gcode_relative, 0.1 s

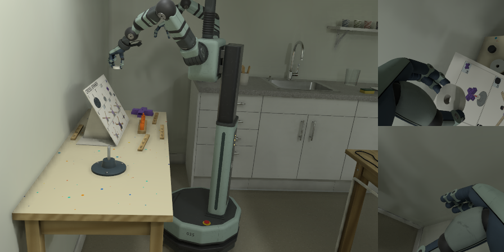R 435 -321 464, 0 0 -100, 100 0 0, 81, tips 13 -10 103, 18 89 104, 3 90 105, -11 90 102. L 482 250 329, 0 0 -100, -99 14 0, 34, tips 13 -13 104, 20 -60 105, 5 -60 105, -9 -36 48. Base. Camera -356 1914 620, 23 -92 -31, -96 -26 7

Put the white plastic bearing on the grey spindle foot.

T1 G91 G1 X-0.4 Y-0.1 Z0.1
T2 G91 G1 X-0.4 Y-0.3 Z0.7 A0.0 B0.0 C0.0 S19.4
M100 (base) 9.3 26.5 1.7
